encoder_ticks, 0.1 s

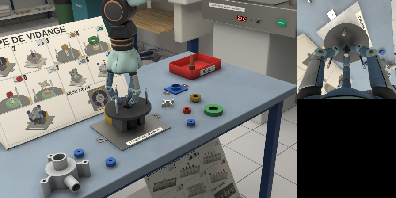R joints -30 36 86 -5 52 -87, 478 280 93, 0 0 -100, -49 87 0, 22, tips 0 -19 146, 17 10 146, -17 10 147. Torso joints 274. Base. Camera -247 751 514, 72 -54 -44, -62 -78 -5
1711,2453,3024,1994,2634,1060,22,0,-19,146,17,10,146,-17,10,147,274,0,0,2048

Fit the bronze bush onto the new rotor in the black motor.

1711,2449,3023,1994,2640,1059,26,0,-24,146,21,12,146,-21,12,147,274,0,0,2048
